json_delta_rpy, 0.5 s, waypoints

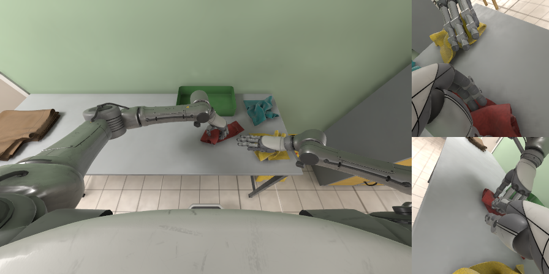R 424 -257 835, 6 15 -99, 40 90 16, 39, tips 30 105 101, 29 155 105, 4 165 110, -19 157 106. L 532 -52 832, 2 14 -99, 12 98 14, 46, tips 14 -20 134, 25 -82 135, 7 -82 135, -12 -82 131. Base. Head 0 57. Camera 125 -2 1454, 54 0 -84, 0 -100 0

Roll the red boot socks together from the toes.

{"right": {"position": {"x": 0.0, "y": 0.2, "z": 0.1}, "thumb": {"thumb_x": -0.2, "thumb_y": -0.8, "thumb_z": 0.7}, "middle": {"middle_x": 0.0, "middle_y": 0.1, "middle_z": -0.1}, "ring": {"ring_x": 0.0, "ring_y": 0.0, "ring_z": 0.1}}, "left": {"position": {"x": 1.5, "y": 0.5, "z": -4.3}, "rotation": {"roll": -6.4, "pitch": 0.7, "yaw": 1.2}, "grip": 0.45, "thumb": {"thumb_x": 0.2, "thumb_y": -0.1, "thumb_z": 0.0}, "index": {"index_x": -0.2, "index_y": -0.7, "index_z": -0.1}, "middle": {"middle_x": 0.0, "middle_y": 0.7, "middle_z": 0.0}}, "head": {"pan": 0.1, "tilt": 0.0}}
